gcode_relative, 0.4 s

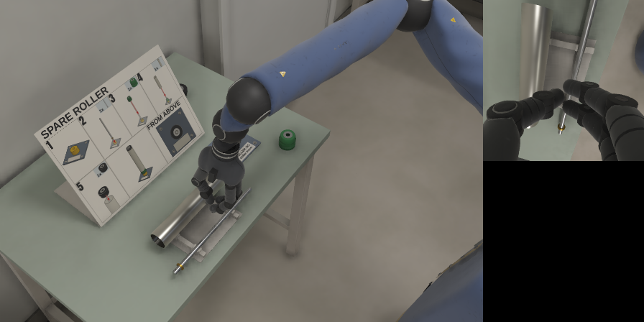R 614 364 123, 7 16 -98, -87 -47 -14, 0, tips 0 -10 176, 15 9 178, -15 10 178. Base. Camera -37 702 1170, 53 -34 -77, -54 -84 0

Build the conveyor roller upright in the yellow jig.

G91 G1 X-7.6 Y7.9 Z-14.8 A2.4 B6.9 C-4.1 S31.7
M100 (thumb) 0.0 -13.6 -0.1
M100 (index) 0.0 13.9 0.1
M100 (middle) 0.0 13.5 -0.2
